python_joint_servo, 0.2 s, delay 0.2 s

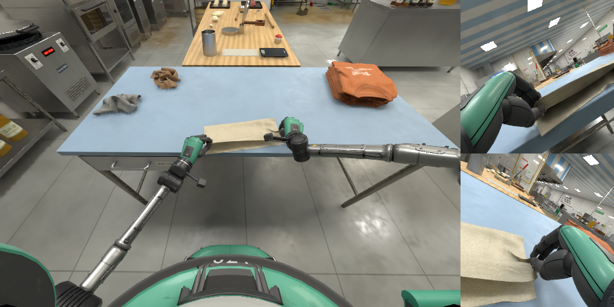R joints 80 49 -114 97 -10 -57 125, 607 -227 838, 53 2 -85, 83 -25 51, 0, tips 16 46 122, 21 57 125, 4 55 125, -13 51 122, -28 53 109. L joints 0 20 -21 98 -3 4 28, 534 89 834, 69 -39 -60, -60 15 -79, 0, tips 17 -43 123, 21 -55 125, 4 -50 126, -13 -47 122, -28 -50 109. Torso joints 279. Base. Head 0 48. Camera 116 0 1325, 60 0 -80, 0 -100 0
right.servo_j([1.399, 0.863, -1.984, 1.702, -0.181, -0.987, 2.180])
right.gripper.move(0.000)
right.move_thumb(0.016, 0.046, 0.122)
right.move_index(0.021, 0.057, 0.125)
right.move_middle(0.004, 0.055, 0.125)
right.move_ring(-0.013, 0.051, 0.122)
right.move_little(-0.028, 0.053, 0.109)
left.servo_j([0.001, 0.348, -0.366, 1.709, -0.058, 0.070, 0.480])
left.gripper.move(0.000)
left.move_thumb(0.017, -0.043, 0.123)
left.move_index(0.021, -0.055, 0.125)
left.move_middle(0.004, -0.050, 0.126)
left.move_ring(-0.013, -0.047, 0.122)
left.move_little(-0.028, -0.050, 0.109)
torso.move(0.279)
base.move(0.000, 0.000, 0.000)
head.move(0.000, 0.838)

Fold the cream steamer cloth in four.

right.servo_j([1.395, 0.870, -1.984, 1.710, -0.185, -0.989, 2.181])
right.move_thumb(0.017, 0.055, 0.118)
right.move_index(0.020, 0.048, 0.122)
right.move_middle(0.004, 0.051, 0.123)
left.servo_j([-0.014, 0.340, -0.360, 1.707, -0.064, 0.090, 0.470])
left.move_thumb(0.017, -0.055, 0.118)
left.move_index(0.020, -0.049, 0.122)
left.move_middle(0.005, -0.045, 0.123)
